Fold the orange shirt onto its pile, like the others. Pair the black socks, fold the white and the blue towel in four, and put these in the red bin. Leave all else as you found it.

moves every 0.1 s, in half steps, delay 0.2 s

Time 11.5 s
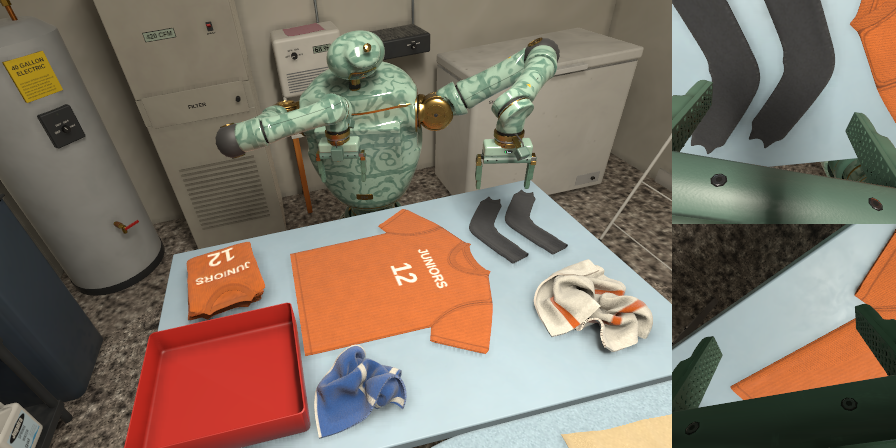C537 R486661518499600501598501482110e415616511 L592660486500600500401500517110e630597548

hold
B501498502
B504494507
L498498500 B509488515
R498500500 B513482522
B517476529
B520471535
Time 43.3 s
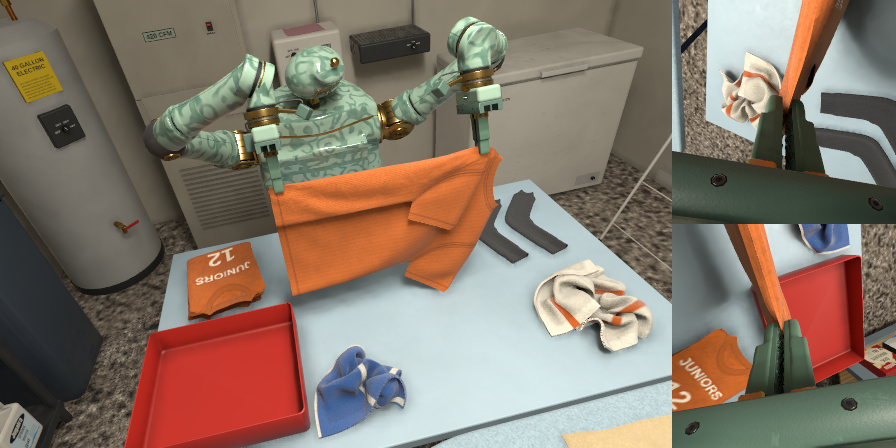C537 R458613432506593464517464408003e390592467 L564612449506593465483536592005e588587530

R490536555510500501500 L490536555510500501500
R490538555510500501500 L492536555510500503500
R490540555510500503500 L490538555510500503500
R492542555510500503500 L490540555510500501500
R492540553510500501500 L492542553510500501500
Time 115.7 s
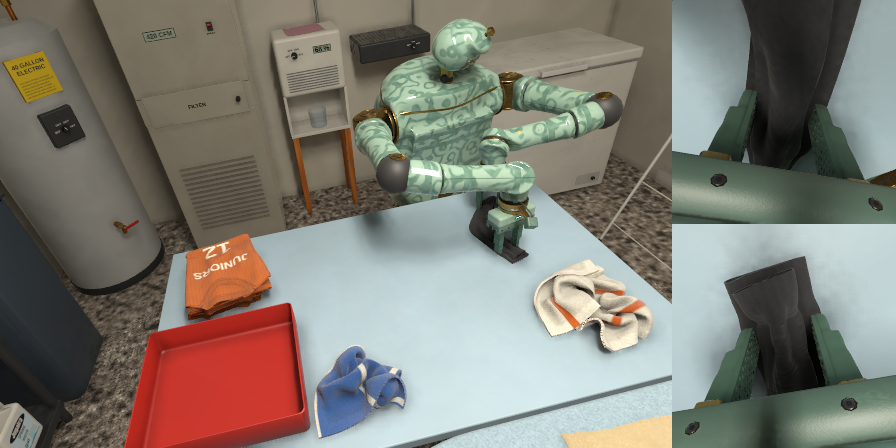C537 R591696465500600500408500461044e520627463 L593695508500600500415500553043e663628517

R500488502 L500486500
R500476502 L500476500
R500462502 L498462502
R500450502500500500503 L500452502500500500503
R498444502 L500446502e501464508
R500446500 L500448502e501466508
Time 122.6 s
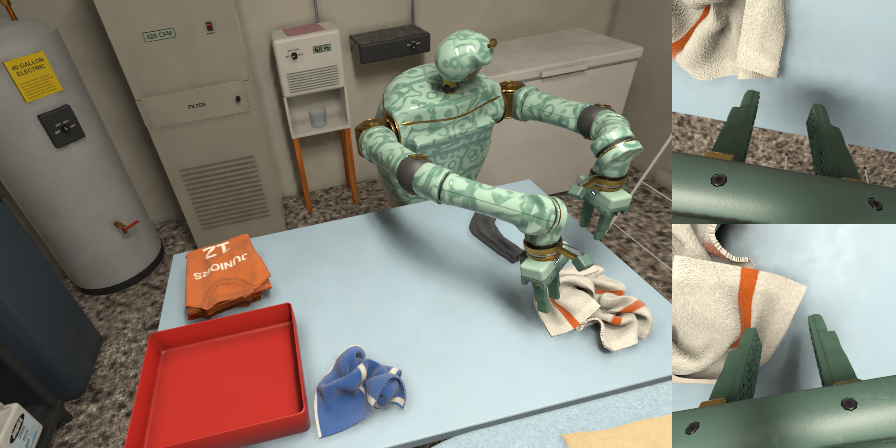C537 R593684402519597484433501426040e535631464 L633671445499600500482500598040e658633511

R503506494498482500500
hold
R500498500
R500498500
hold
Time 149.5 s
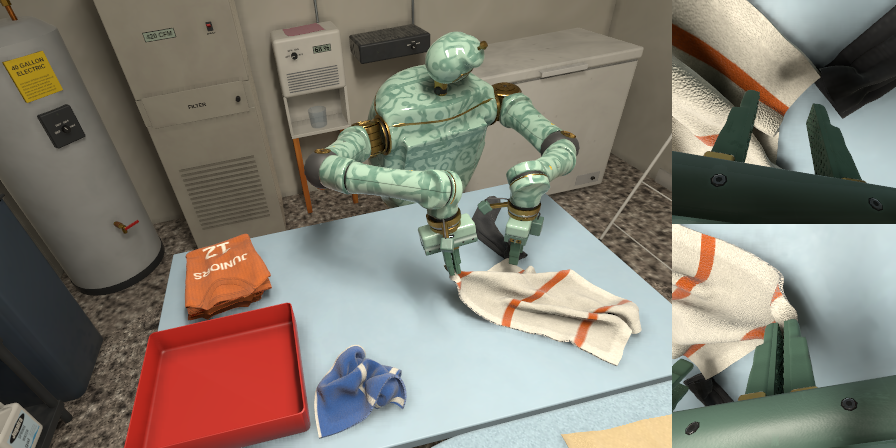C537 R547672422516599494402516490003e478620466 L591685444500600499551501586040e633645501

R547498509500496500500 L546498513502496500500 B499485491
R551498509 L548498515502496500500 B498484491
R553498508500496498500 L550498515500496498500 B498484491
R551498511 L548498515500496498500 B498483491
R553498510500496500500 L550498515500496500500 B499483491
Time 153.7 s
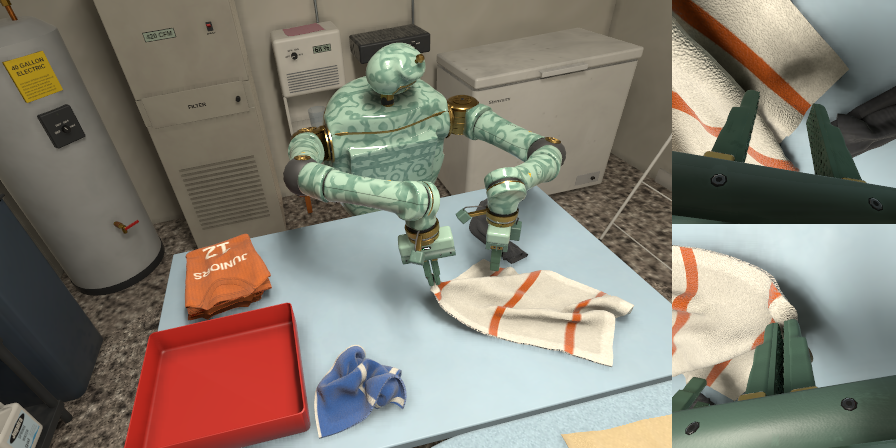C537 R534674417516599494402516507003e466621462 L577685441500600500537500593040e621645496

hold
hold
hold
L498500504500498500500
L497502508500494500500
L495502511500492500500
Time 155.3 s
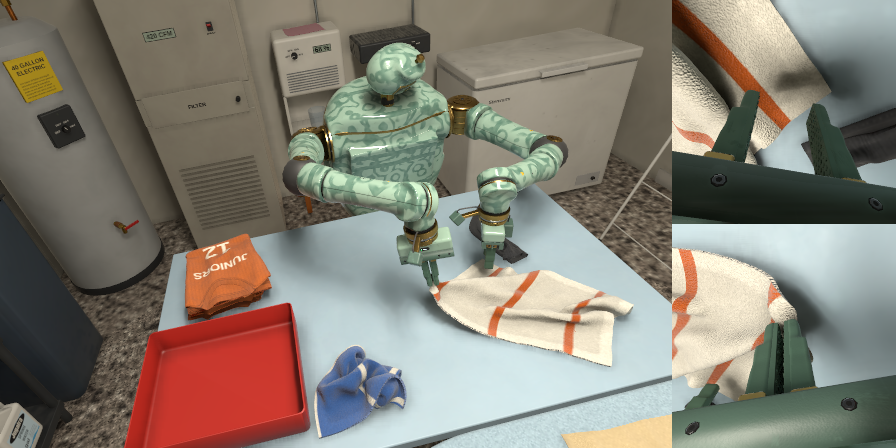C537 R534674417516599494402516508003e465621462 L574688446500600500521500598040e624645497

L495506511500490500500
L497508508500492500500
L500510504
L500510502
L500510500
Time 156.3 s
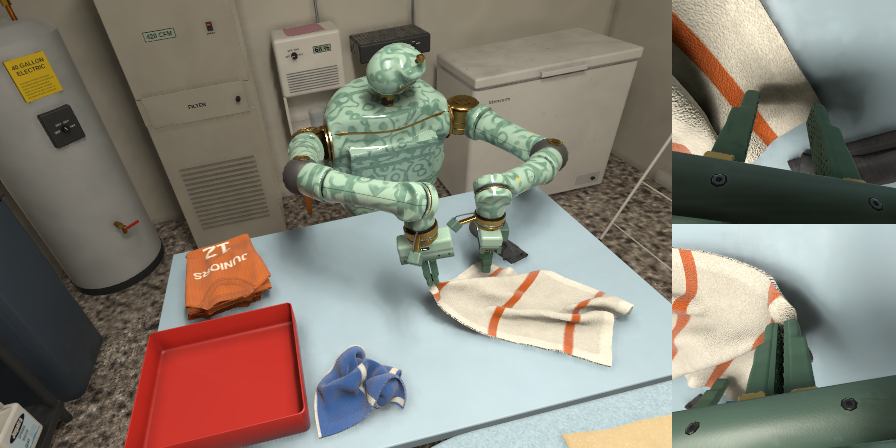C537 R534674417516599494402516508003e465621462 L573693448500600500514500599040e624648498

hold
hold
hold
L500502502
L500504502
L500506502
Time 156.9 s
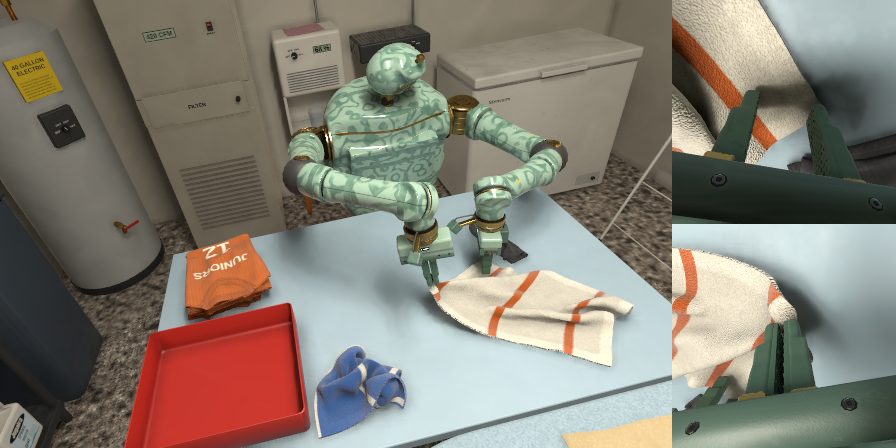C537 R534674417516599494402516508003e465621462 L573694448500600500514500599040e624648498

L500504500
L500504500
L500504502
L500506502
L500506502
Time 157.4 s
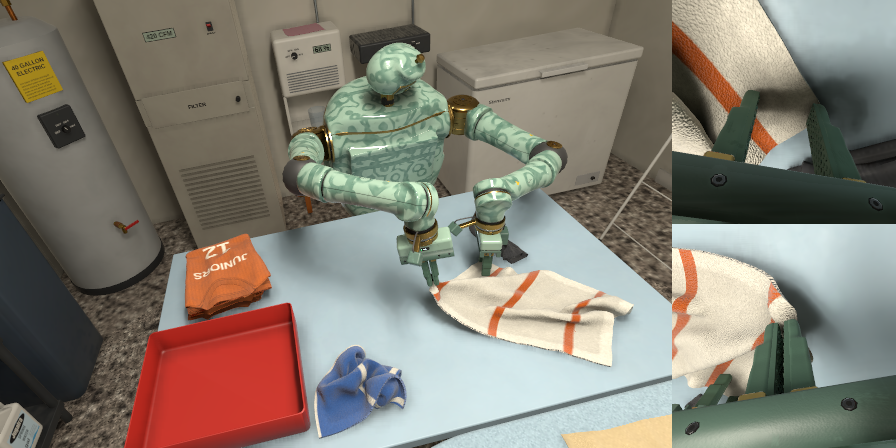C537 R534674417516599494402516508003e465621462 L573696448500600500514500599040e624649498

hold
hold
L498504502500500500490
L500504502500500500490
L500506502500500500497
hold
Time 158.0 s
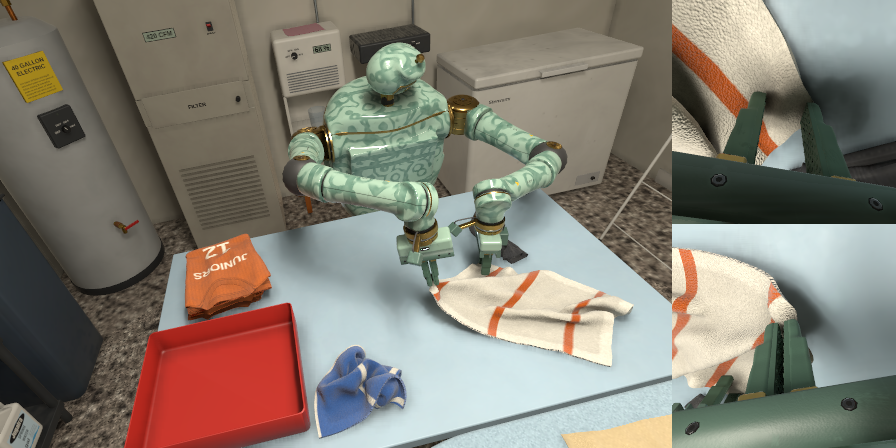C537 R534674417516599494402516508003e465621462 L573696448500600500514500599030e624650498

L500504502500500500497
hold
L500506500500500500490
hold
L500506502500500500497
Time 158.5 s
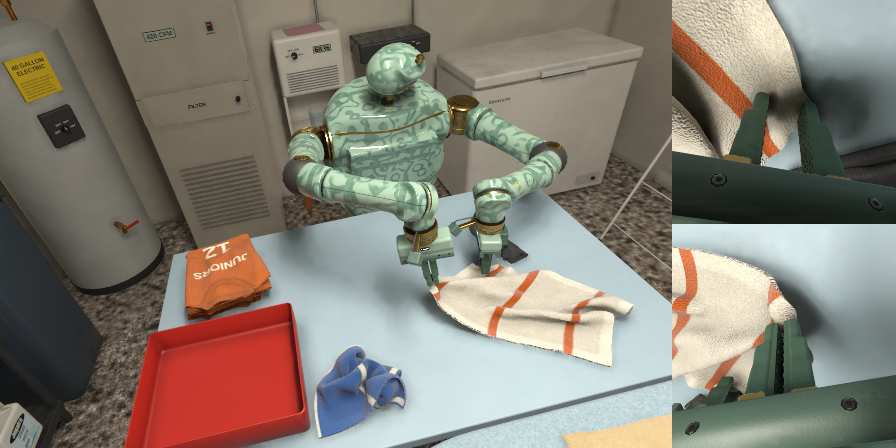C537 R534674417516599494402516508003e465621462 L573696448500600500514500599015e624650498

R500500500
L500506502502500500494
L500506502502500500494
hold
hold
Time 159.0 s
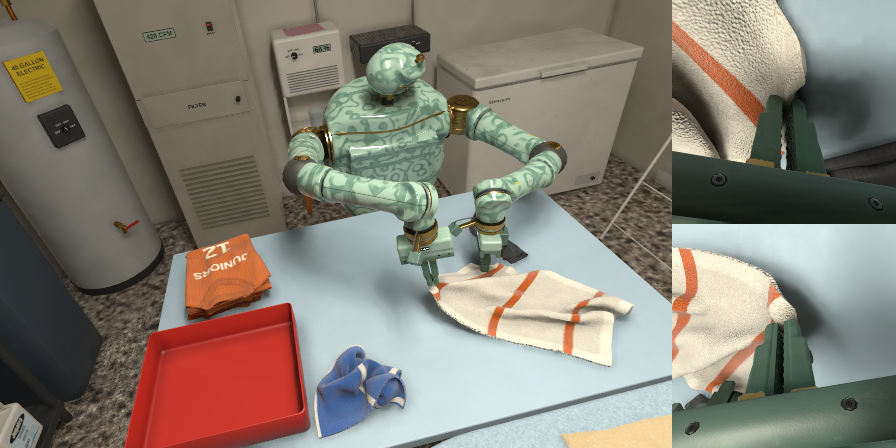C537 R534674417516599494402516508003e465621462 L573696448500600500514500599006e624650498

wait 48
R496492502498506500500 L500490500498502498500
R492482505496512502500 L502474498496504498500
R489474507496514502500 L502458498494506499490
R489472511496514502500 L504446498492508499500
R487470511496516502500 L504440496494508499500
R485466512496516504500 L504436496494506499500
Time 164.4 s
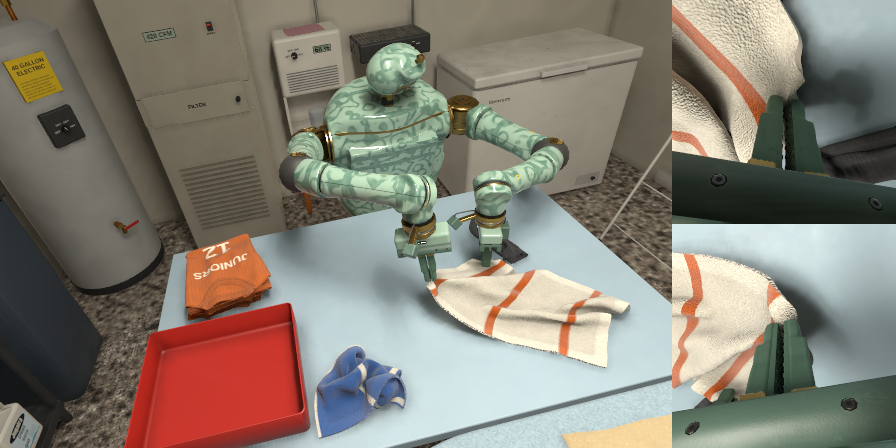C537 R532670419514599490402516516003e463618463 L574689447501600496518504598004e625645498

R485466512496514504500 L504434496494506497500
R487464511496514504500 L506432495494506497500
R485466512496514502500 L503432494494506497500
R485468512496514502500 L503436494494506499500
R487470511496514502500 L504440496494508499500
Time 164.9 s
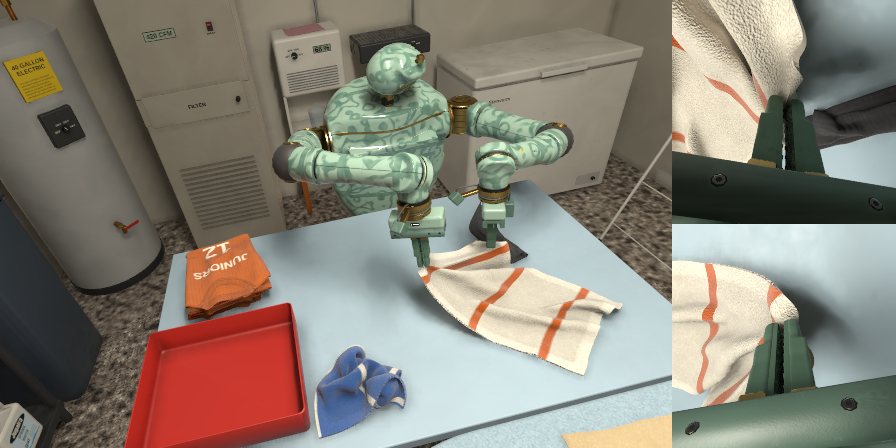C537 R529661421509598485405513528003e460611465 L575671445502599490524509597004e625634498

R489472509496514504500 L504446498494508499500
R491476509496514504500 L504454498492506499500
R493482507496514502500 L502464498492506499500
R496488504 L500478498
R498494502498504500500 L500492500498502498500
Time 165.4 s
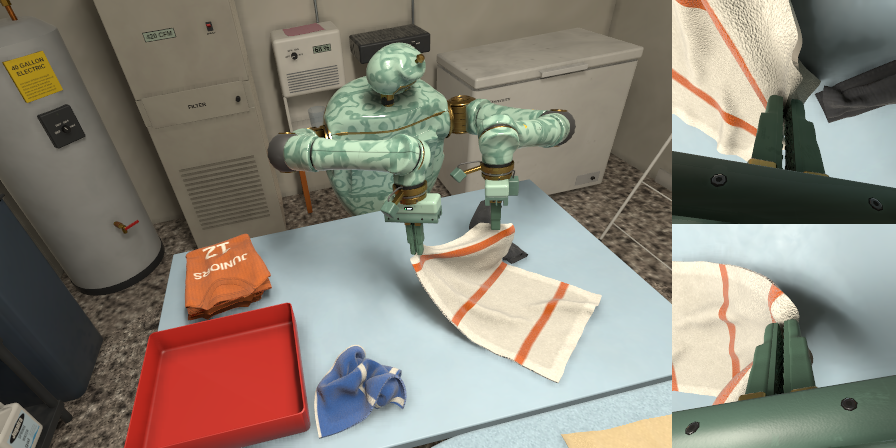C537 R526655423505598480409512539003e459607467 L576658444502599484529515594004e625626499

hold
hold
hold
hold
hold
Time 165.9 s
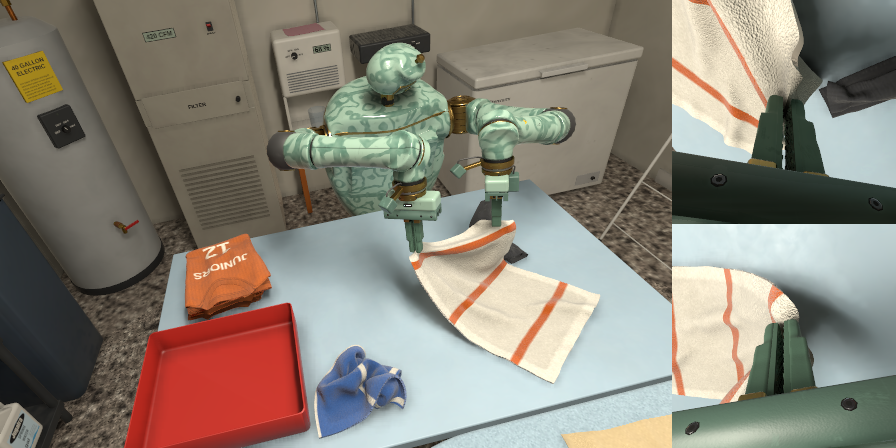C537 R526654423504598479409512541003e459606467 L576657444503598483530515594004e625626499

hold
hold
hold
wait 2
R496486502496504498500 L498484496494504499500
R492472505489510495500 L495468492488506497500e496494498
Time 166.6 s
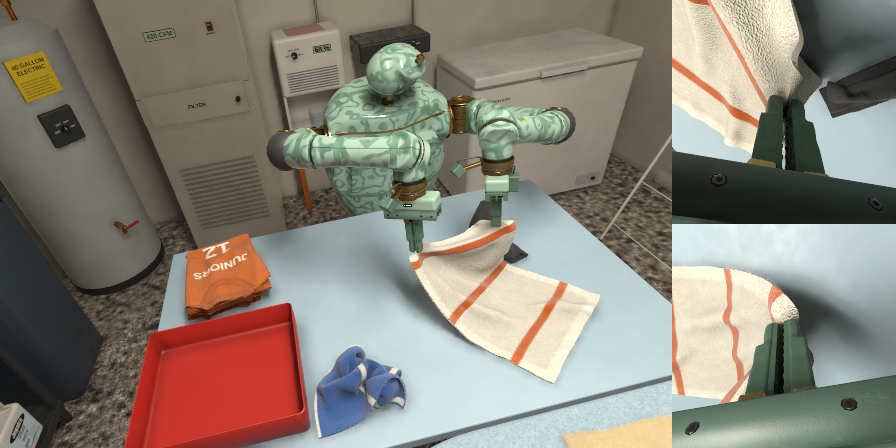C537 R526654423504598479409512541003e459606467 L576658444503598483530515594004e625626499

R488460505487512493500 L493454489483506496500e492488497
R486456505487512493500 L493450487483506494500e490482497
R486452503487512493500 L494444485483506494500e488478497
R486446503485512494500 L492440485483504496500
R486444505487512493500 L490436485483504496500
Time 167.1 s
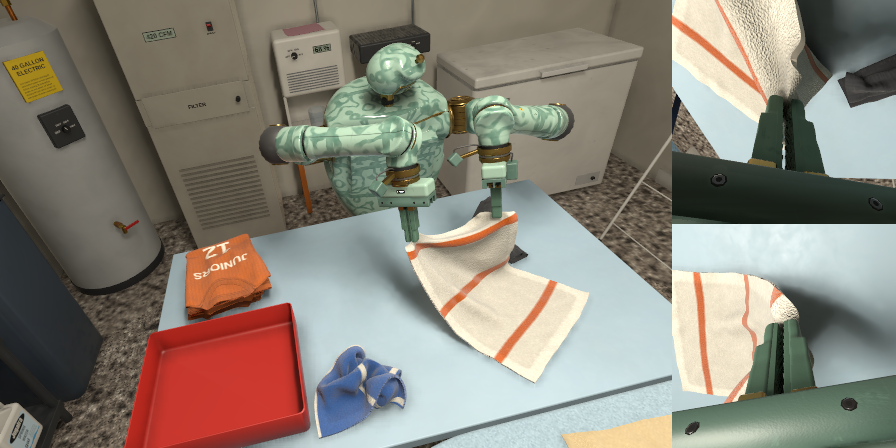C537 R523645424507595469415522547003e453602470 L575647440506595471536525590004e623622499

R485442508487512493500 L490434485483506496500
R483442508487512493500 L490434485483506496500
R483440508487510493500 L489434487483506494500
R483440508487510493500 L489434489483506494500
R483440508487510493500 L487434493483506496500
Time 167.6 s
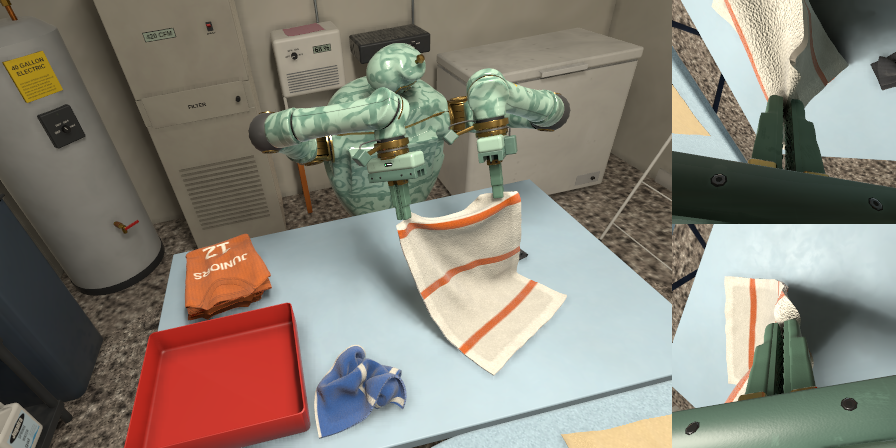C537 R519630425509590457421533552003e448596475 L572630436508590458541536584004e618614499

R483438508485508496500 L486432499483504496500
R481434510486504497500 L482430504484502498500
R477428512486500497500 L479426508486500497500
R475424515486500497500 L477424512486500497500
R476426517486500497500 L476428517484500498500e475462509
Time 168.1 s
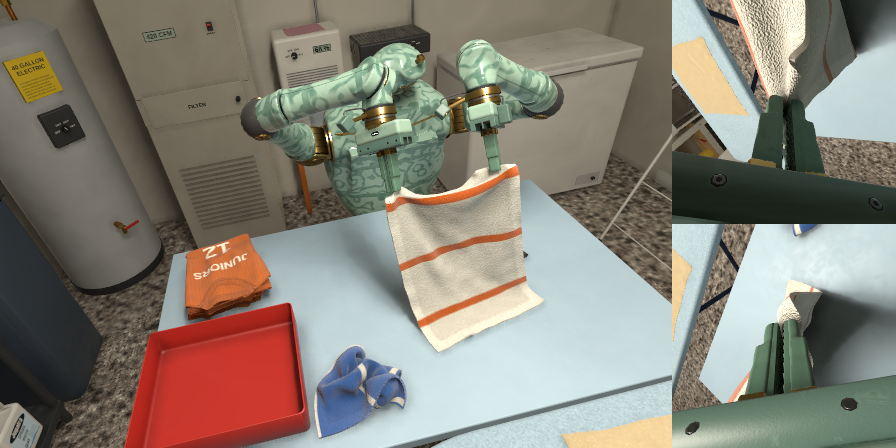C537 R514613427510583446425542551003e444589481 L568612436510583446545545577004e613605500

R478430518486500497500 L476432521484500498500e479468510
R480444520486500497500e481494514 L478444522486500497500
R482456522486502497500e482504504 L482458524486500497500
R485472526490500499500e482506502 L485472528490500499500
R487480534494500499500e482506502 L487480534494500499500
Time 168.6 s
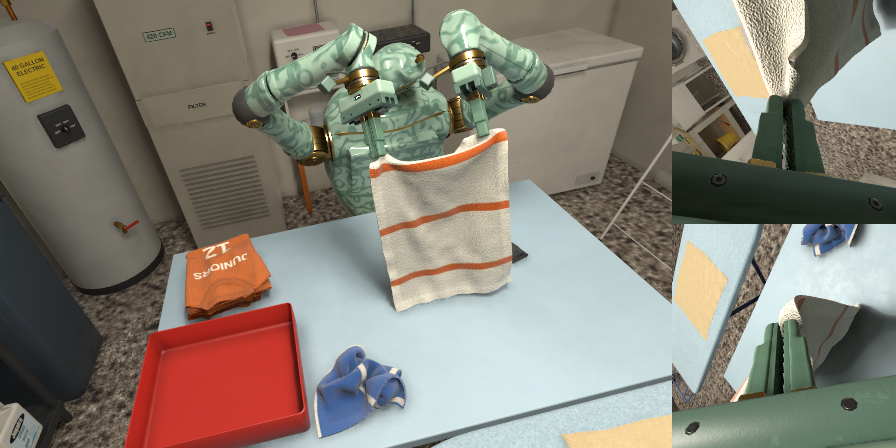C537 R509597431511576435426550546003e439586486 L562596441512575435546554571004e608596503

R487484544e482506504 L486486542
R485486548498500500500e483500510 L485486550496500500500
R484488554498500500500e481500512 L486488554
R486490556498500498500e481500510 L486490556498500498500
R486492554498500498500e483498512 L488492554498500498500
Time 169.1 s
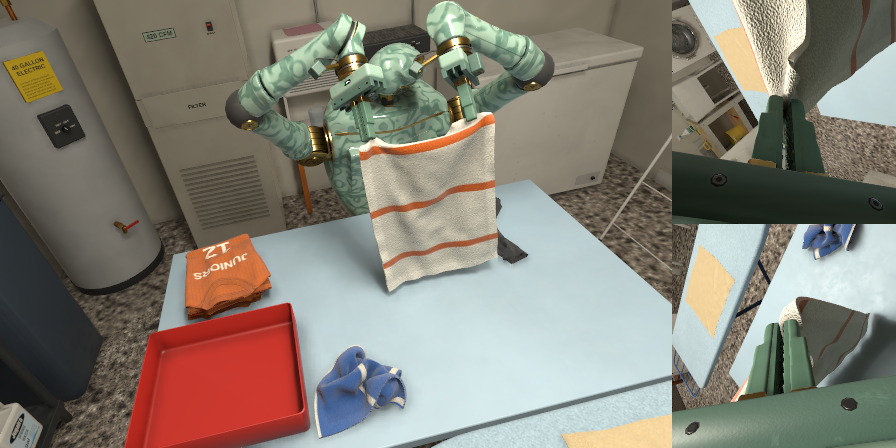C537 R505593442512573433427552543003e435587488 L558592452512572432546557569004e610590509

R487492550498500500500e486494516 L489492549
R490494543498500500500 L490494543498500500500
R493494533496500500500 L491494533
R494496519 L494496519498502500500
hold
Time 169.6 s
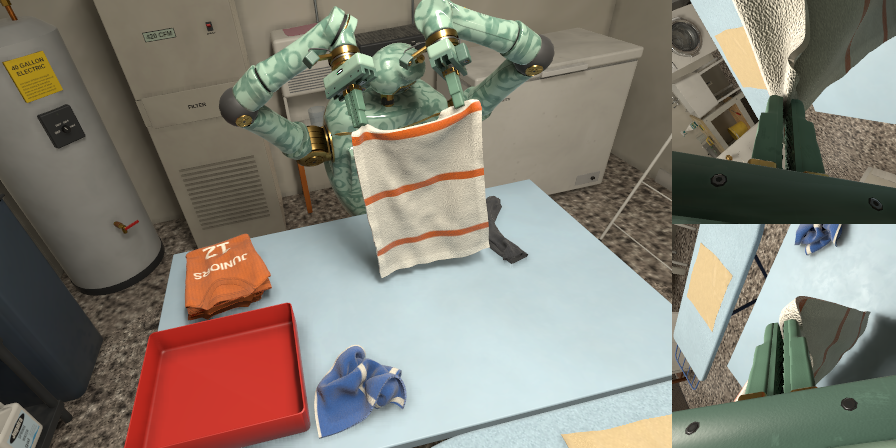C537 R502591454512571431427554542003e431586491 L556591463513571431546558568004e611584516

hold
hold
hold
hold
hold
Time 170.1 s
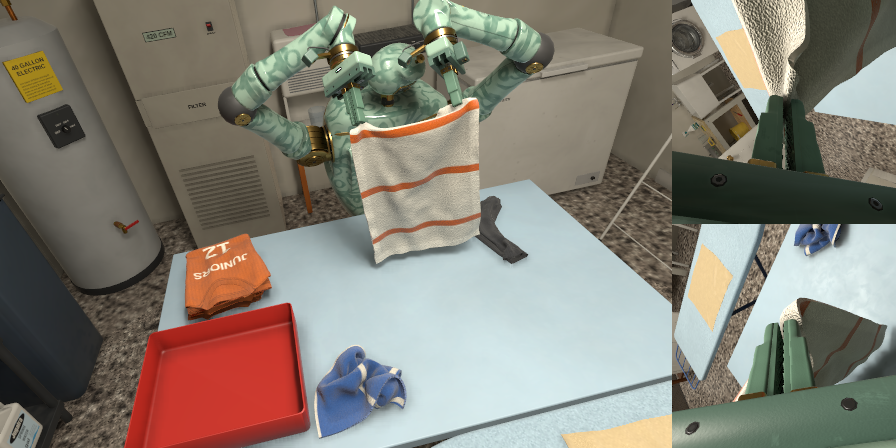C537 R502591455512571430427554542003e431585492 L555590464512571431547558567004e611584516

hold
hold
hold
hold
hold
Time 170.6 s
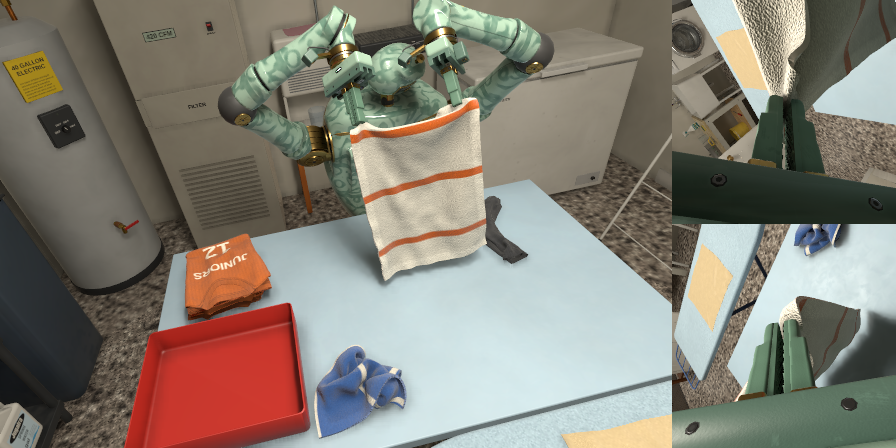C537 R502591454512571430427554542003e431585492 L555591464512571431547558567004e611584516

hold
hold
hold
hold
hold
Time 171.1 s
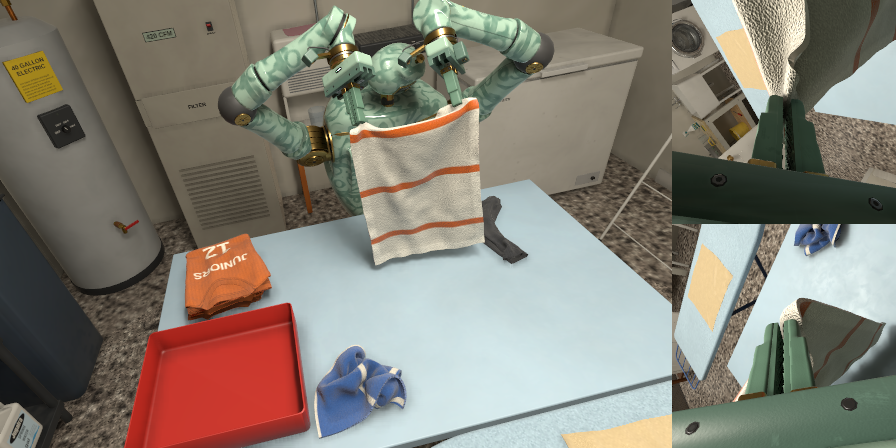C537 R502591454512571430427554542003e431585492 L555591464512571431547558567004e611584516

hold
hold
hold
hold
hold
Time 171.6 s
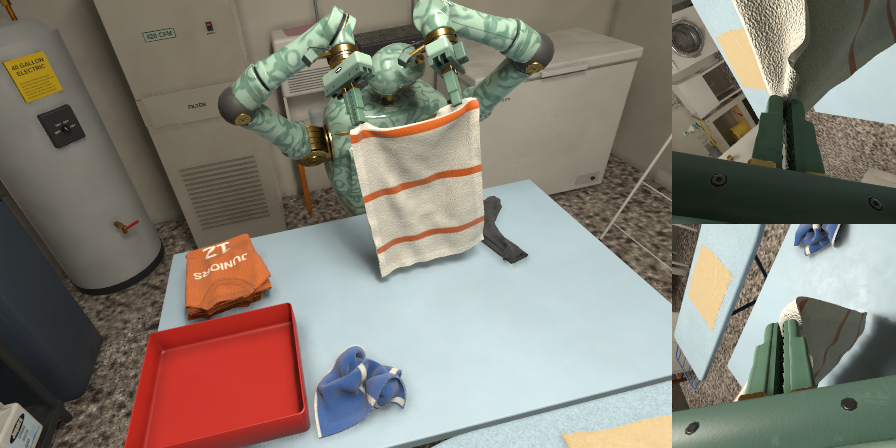C537 R502591454512571430427554542003e431585492 L555591464512571431547558567004e611584516

hold
hold
hold
hold
hold
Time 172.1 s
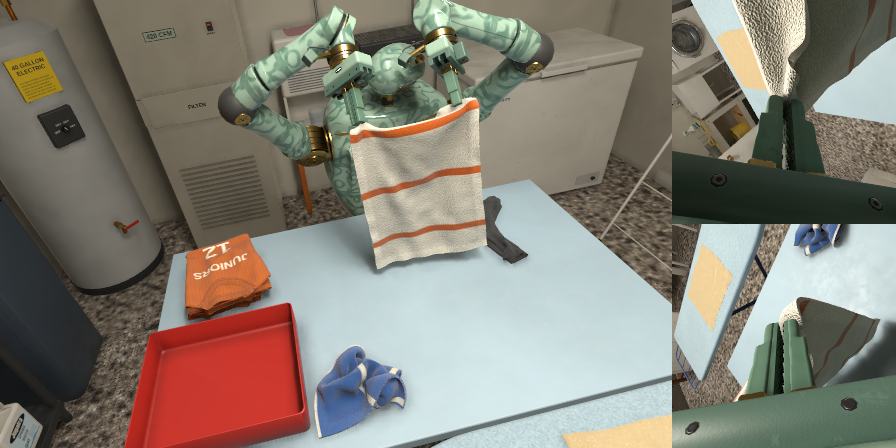C537 R502591454512571430427554542003e431585492 L555591464512571431547558567004e611584516

hold
hold
hold
hold
hold
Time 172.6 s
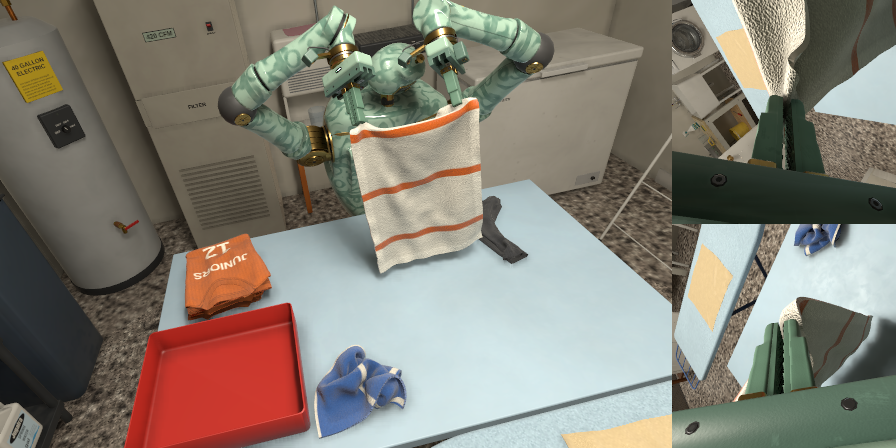C537 R502591454512571430427554542003e431585492 L555591464512571431547558567004e611584516

hold
hold
hold
hold
hold
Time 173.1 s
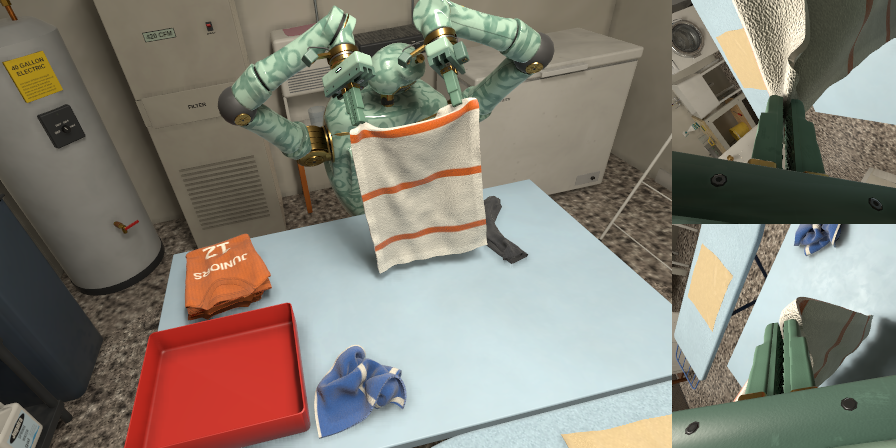C537 R502591454512571430427554542003e431585492 L555591464512571431547558567004e611584516

hold
hold
hold
hold
hold
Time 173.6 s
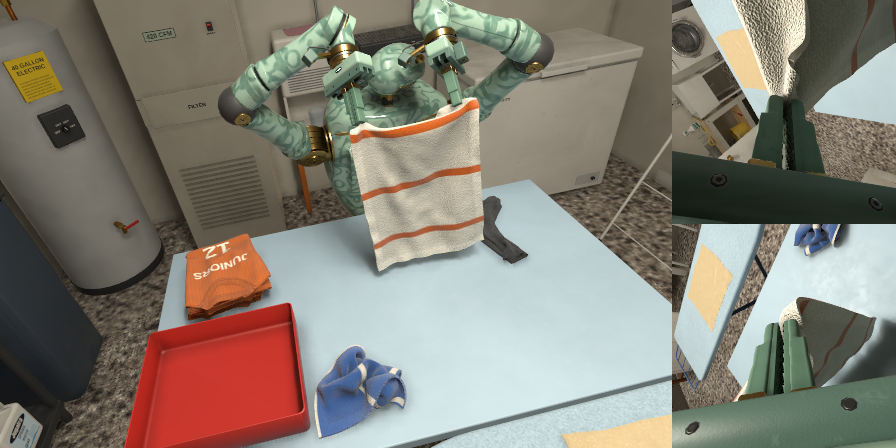C537 R502591454512571430427554542003e431585492 L555591464512571431547558567004e611584516

hold
hold
hold
hold
hold
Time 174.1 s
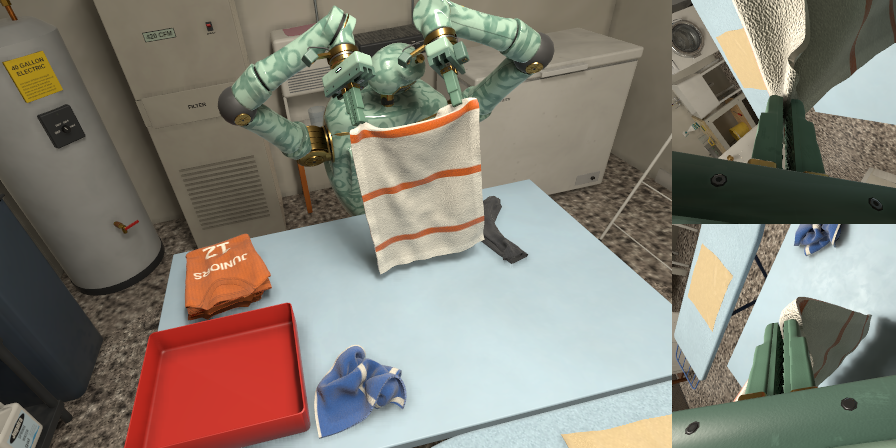C537 R502591454512571430427554542003e431585492 L555591464512571431547558567004e611584516

hold
hold
hold
hold
hold
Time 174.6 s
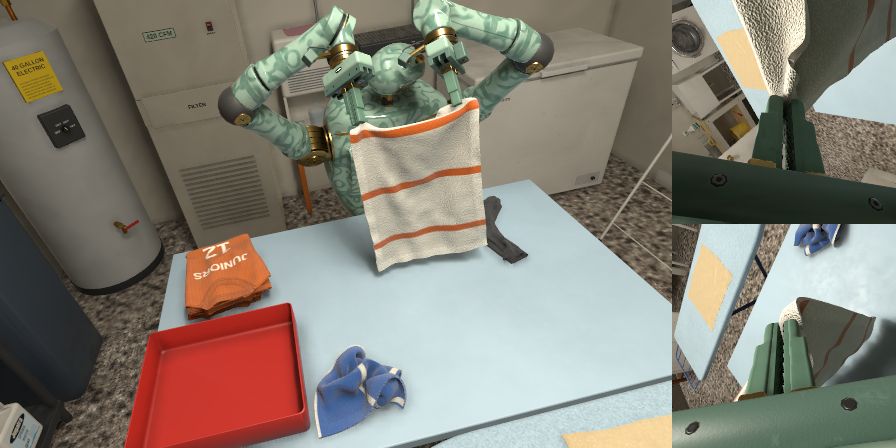C537 R502591454512571430427554542003e431585492 L555591464512571431547558567004e611584516

hold
hold
hold
hold
hold
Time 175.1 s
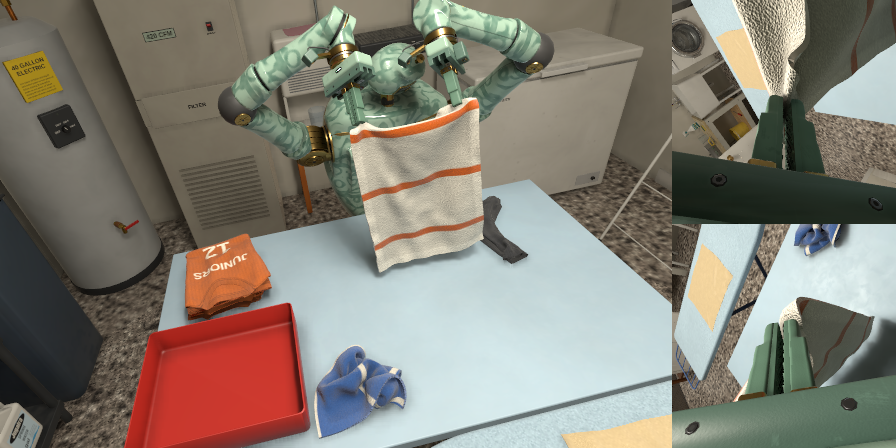C537 R502591454512571430427554542003e431585492 L555591464512571431547558567004e611584516

hold
hold
hold
hold
hold
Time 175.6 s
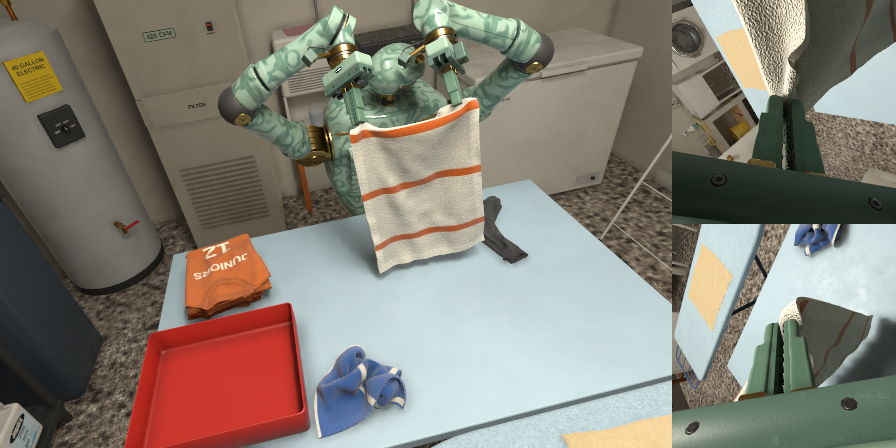C537 R502591454512571430427554542003e431585492 L555591464512571431547558567004e611584516

hold
hold
hold
R499500510502500498500 L499502510500498500500
R496500519e498504496 L498506518502498500500
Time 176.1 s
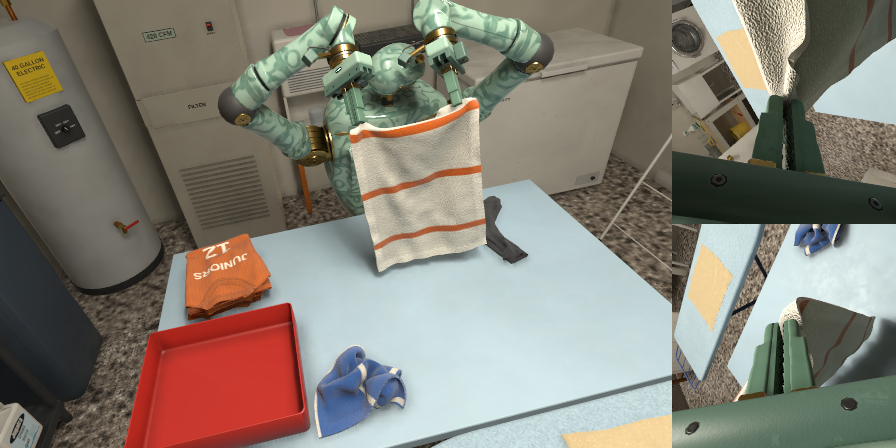C537 R502591454512571430427554542003e431585492 L555591464512571431547558567004e611584516

R495500527502500500500e499504494 L497508526502500500500
R493502529 L497510530
R493504533504500502500 L497514532502500502500
R493504533 L498514534504500502500
R493502531504500500500 L497514532
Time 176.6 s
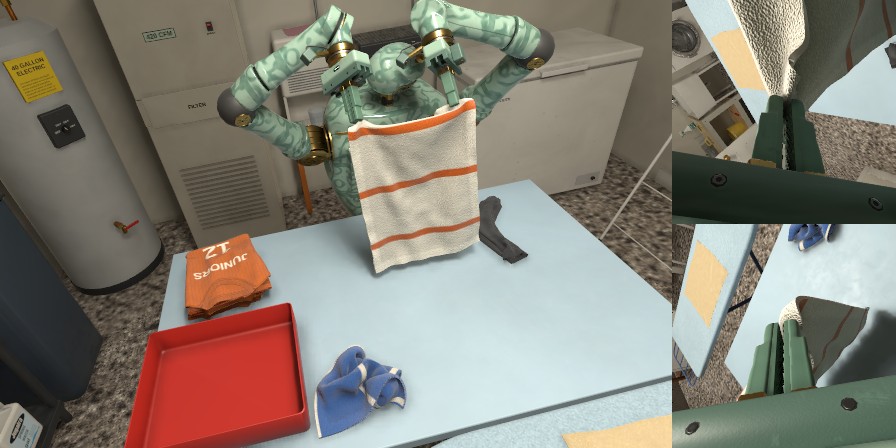C537 R500592461512572432427553543003e430586492 L555593470512572432546557568004e613582520

R493504527 L497516528502500500500
R494506521502500500500 L498518520504500500500
R497508512504500500500 L499518514
R500512504 L500520504504500502500
R502516496506500501500 L501524494506500501500
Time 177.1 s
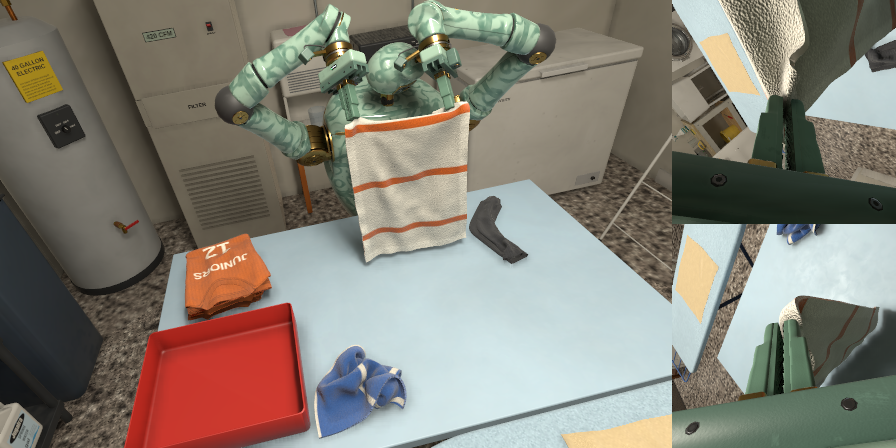C537 R499594466512574434427552545003e428586493 L554598477512574434546555570004e615581523

R503524486506500501500 L503528486506500501500
R504532479506500501500 L502530482506500501500
R503536476506500501500 L504532477506500501500e503526472
R503536474506500501500 L505534475506500501500
R505540469508500501500 L507538469506500501500
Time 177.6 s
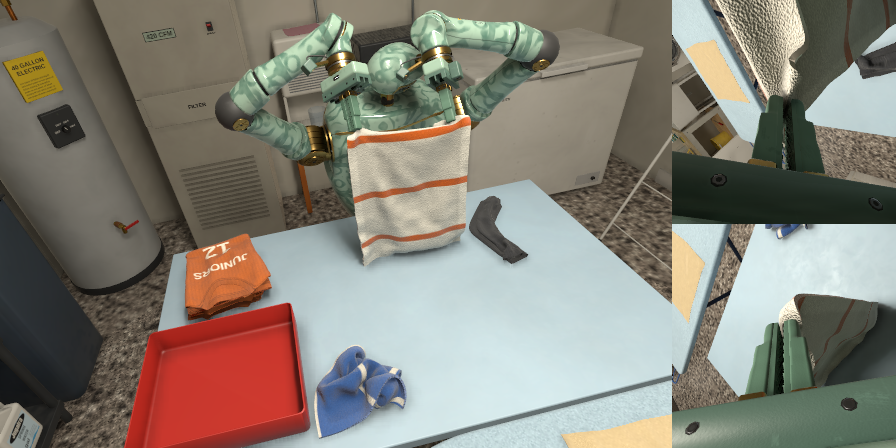C537 R500601463511578438426548547003e429589489 L555605473511578438545551573004e616585518

R506540465508500501500 L506540465508500501500
R508542457508500501500 L508542457510500501500
R509544449508500501500 L509544451510500501500
R510548445508500501500 L510548445508500501500
R510548441508500501500 L510548443508500501500
